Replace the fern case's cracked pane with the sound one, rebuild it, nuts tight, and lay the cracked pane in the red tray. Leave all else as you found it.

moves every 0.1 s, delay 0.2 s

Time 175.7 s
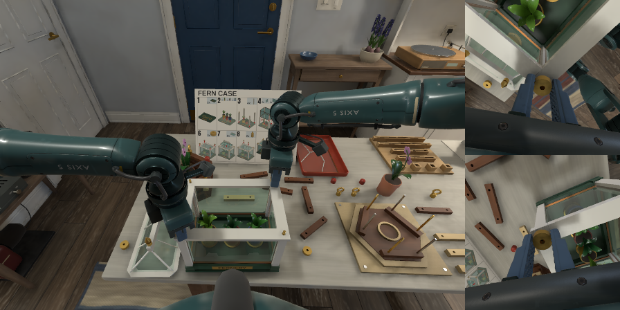C542 R528613351500600500464500407024e586534309 L472613313500600501529501404022e399547301 E500542

R500500500500555499500 L500500499498555499500
R500500500500555499500 L500500499498555499500
R500500500500556499500e497493500 L500500499498555499500e499495501
R501500500500556499500 L500500499498555499500
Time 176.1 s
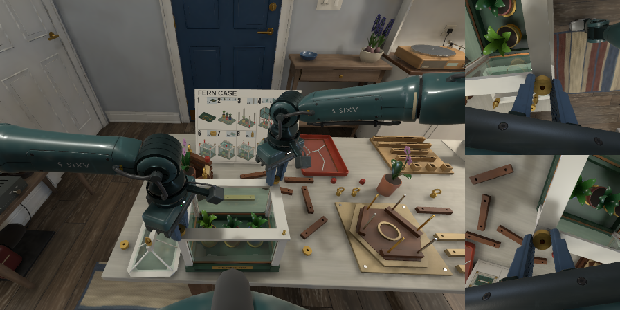C542 R528613351500600500407500464024e585532310 L473613313500600501448501414022e399545301 E500542

R501500499500555499500 L500500500498555500500
R500500499500555499500 L500500500498555500500
R500500500500555498500e493492501 L499500500498555500500
R500500500499555498500 L499500500498555500500
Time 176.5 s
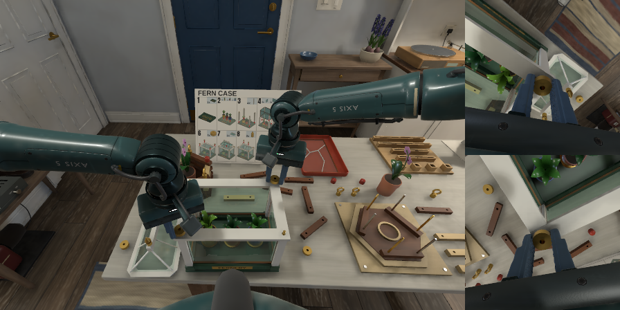C542 R528613351499600500407499536024e584530309 L473613313500600501404501471022e399544301 E500542

R500500499499555499500 L500500500498555500500e503494502
R501500499500555499500 L500500500498555500500
R500500499500555499500e493491500 L500500500499555499500
R500500500499551499500 L500500500499552499500
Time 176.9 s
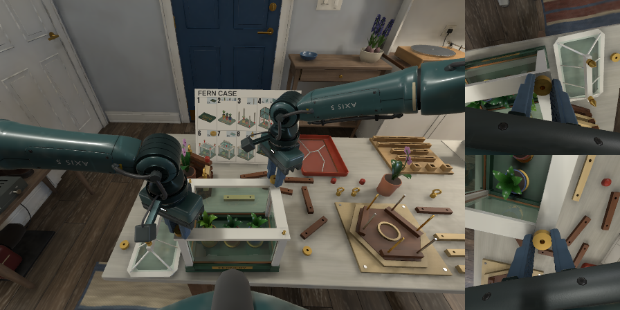C542 R528613351500600500474499597024e582526309 L473613313500600500420500560022e400542301 E500542

R500500500499532500500 L500500499499532499500
L500500499499511500500
hold
R500500499500500500500
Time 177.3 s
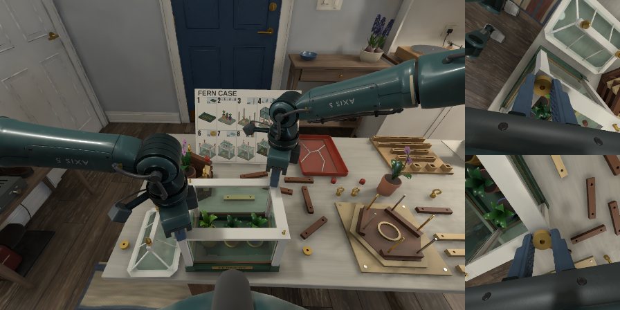C542 R528613351500600500532500595024e580524309 L472613313500600501467499594022e400542301 E500542

hold
R500500500
R500500500500496500510 L500500500499496500510
R500500500500477500507 L500500500500477500508
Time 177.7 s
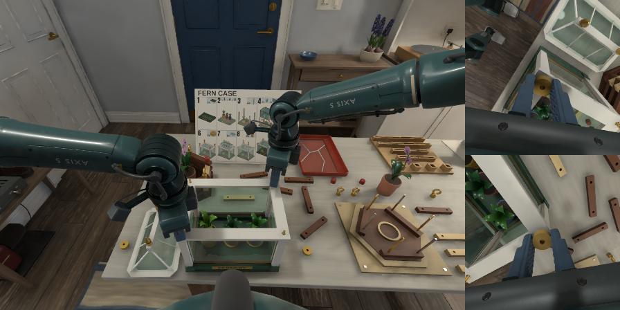C542 R528613351500600500533500594024e580524309 L472613313500600501468499595022e400542301 E500542

R500500500499456500500 L500500500501456501500e500500500
R500500500499447500500 L500500500501447501500
R500500500500445501500 L501499500501446501500
R500500501500445501500e503504500 L500500500501445501500
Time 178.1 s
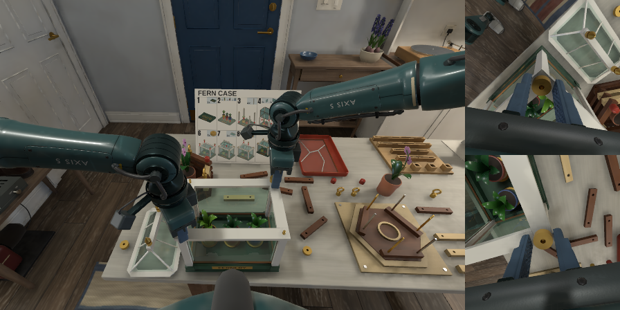C542 R528613351500600500489500599031e581526310 L472613313500600500430500571030e400542301 E500542

R500500500500445501500 L500500500501445501500
R500500500500445501500 L500500500501445500500
R500500500500445501500 L500500500501445500500e499501499
R500500500500445501500 L500500500501445501500
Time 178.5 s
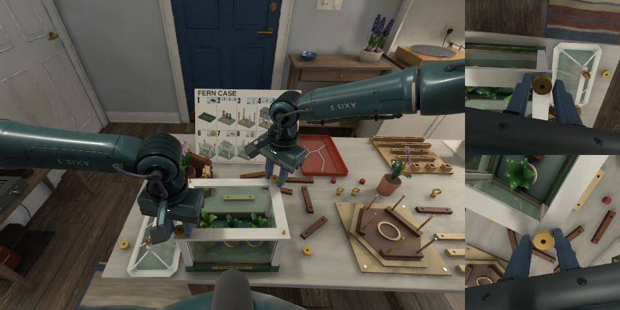C542 R528613351500600500419500558031e583529310 L473613313500600500400500496030e399544301 E500542

R500500500500445500500 L500500500501445501500
R500500500500445500500 L500500500501445501500
R500500500500445501500 L500500500501445501500
R500500500500445501500 L500500500501445501500
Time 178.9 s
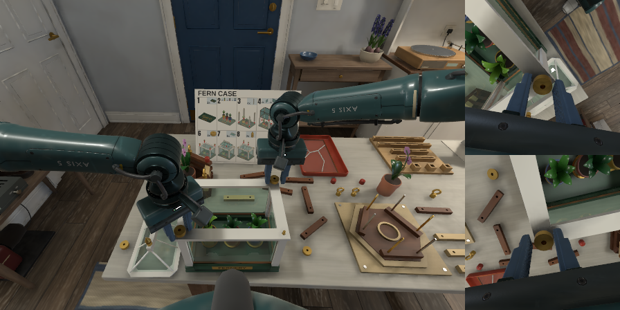C542 R528613351500600500402500479031e584532310 L472613313500600500436500423030e399545301 E500542

R500500500500445501500e501502500 L500500500501445501500e500501500
R500501500500445501500 L500500500501445501500
R500500500500445501500 L500500500501445501500
R500500500500445500500 L500500500501445501500
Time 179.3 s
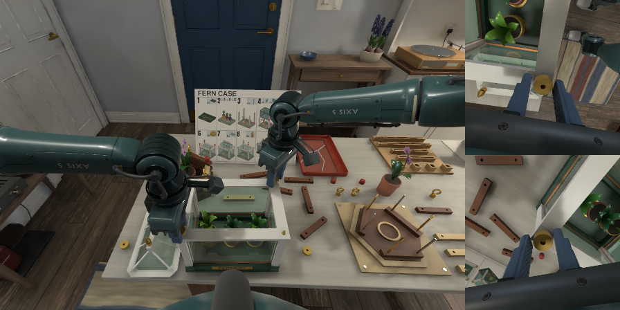C542 R528613351500600500450500413031e586534309 L472613313500600500513500401030e399547301 E500542

R499500500500445500500 L500500500501445501500
R499500500500445501500 L500501499501445502500e502502501
R500500500500445501500 L500500500501446502500
R501500500500445500500 L501500500502446501500
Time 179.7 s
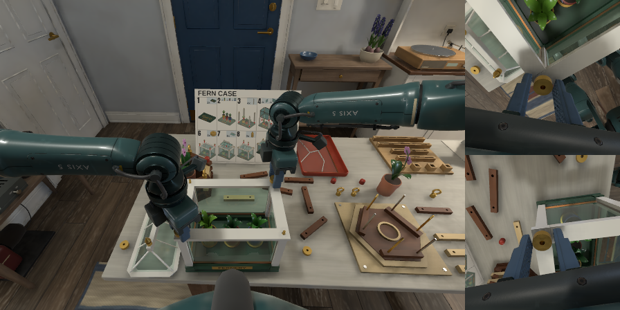C542 R528613351500600500530500405031e586536309 L472613313500600500583500444030e399549300 E500542

R501500500500445500500e500500500 L500500500502445501500
R500500500499446501500 L499500500501445501500
R499500500499445501500 L500500500501445501500
R500500500500445500500 L501500500501445501500e500503500
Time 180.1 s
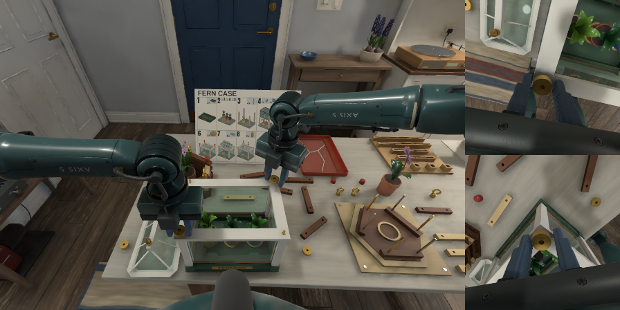C542 R528613351500600500591500458031e587537309 L473613313500600500597500523030e399551300 E500542

R501500500500453500492 L500500499501453501492
R500500500500491500500 L500500500500491500500
R500500500500532500500 L500501500499532499500
R500500500500552499492e499496500 L500500500499551499492
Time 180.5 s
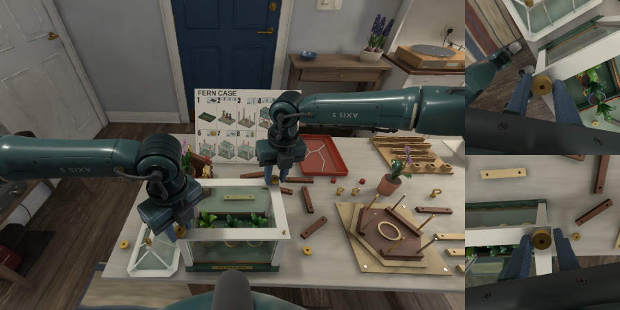C542 R528613351500600500596500526025e587538309 L472613313500600500560500580025e398552300 E500542

R500500500500556499500 L500500500499555499500
R500500500500555499492 L500500500499556499492e501494501
R501500500500555499500 L500500500499555499500
R501500500500555499500e498493500 L500500500499555499500
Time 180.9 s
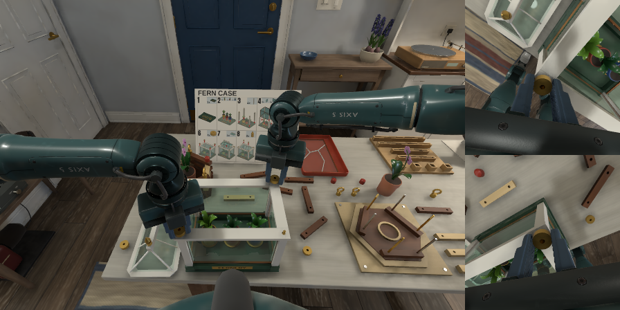C542 R528613351500600500588500453024e587537309 L473613313500600500598500518023e399550300 E500542

R501500500500555499500 L500500500499555499500e501494501
R501500500500555498500 L500500500499555499500
R500500500499555499500 L500500500499555499500
R500500499499555499500 L500500500498555499500
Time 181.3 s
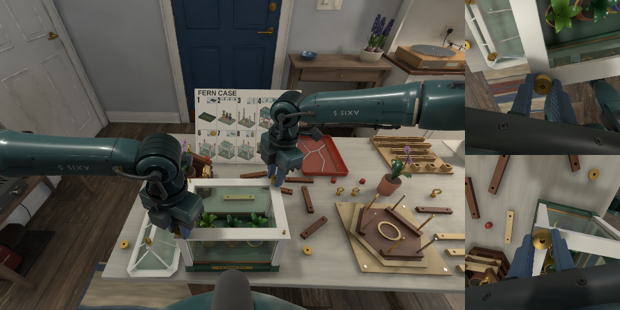C542 R528613351499600500535501406024e586535309 L473613313500600500585500447023e399548300 E500542

R500500499500555499500 L500500500498555499500e501494501
R500500499500555499500 L500500500499555499500
R500500499500555499500 L500500500499555499500
R500500500500555499500e497493500 L500500500498555499500
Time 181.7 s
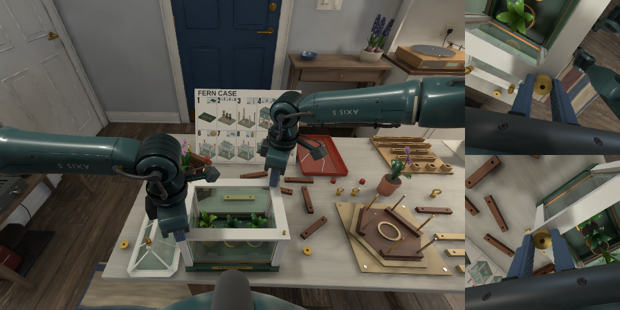C542 R528613351500600500454500411024e586534309 L472613313500600500518500402023e399546301 E500542

R500500500500555499500 L500500500498555499500
R501500500500555499500 L500500500498555499500
R501500500500555499500 L500500500499555500500e503495502
R500500500500555499500e494492501 L500500500499555500500
